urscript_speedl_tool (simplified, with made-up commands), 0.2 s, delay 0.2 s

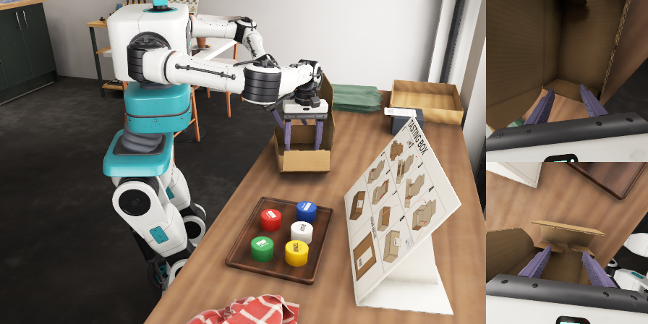R 178 607 1220, -1 100 0, -100 -1 -3, 80. L 179 612 1428, 45 89 9, -85 46 -26, 64. Base. Camera 685, -1 47 88, 100 1 0

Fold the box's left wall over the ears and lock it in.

right: speedl(in_tool([0.000, 0.000, 0.000, 0.00, 0.00, 0.00]), a=5)
right: rq_move(95)
left: speedl(in_tool([-0.003, 0.007, 0.014, 0.03, -0.08, 0.30]), a=5)
left: rq_move(128)
set_base([0.000, 0.000, 0.00])
